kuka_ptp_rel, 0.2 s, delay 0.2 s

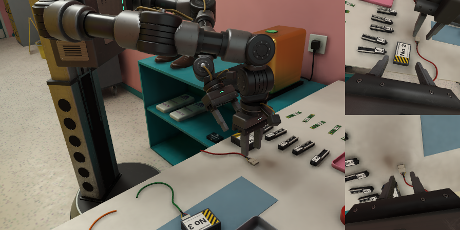R joints 87 19 -108 46 -74 12 157, 659 -299 48, 0 1 -100, -62 -79 0, 40. L joints 81 -9 -110 74 -33 -32 -57, 598 -183 58, 55 -45 -71, -63 -78 0, 72. Torso joints 690. Camera 682 -1015 542, -29 83 -47, 95 29 -8

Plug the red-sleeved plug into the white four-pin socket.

R: PTP_REL {A1 -0.76, A2 -0.34, A3 -0.22, A4 -0.76, A5 0.58, A6 -0.22, A7 -0.23}
R: GRIP(31.3)
L: PTP_REL {A1 -0.85, A2 -0.59, A3 -0.67, A4 -1.87, A5 1.21, A6 0.67, A7 -1.04}
L: GRIP(62.0)
